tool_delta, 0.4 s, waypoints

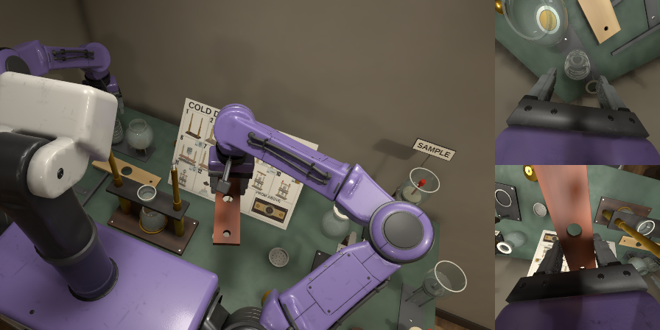R 31 710 469, 0 100 0, -100 0 0, 57. L -364 874 843, 0 100 0, -92 0 -40, 76. Base. Camera 1729, 8 79 60, 99 -11 0

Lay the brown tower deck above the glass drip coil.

R478585421500500446488 L500500500500500500500 B500500500
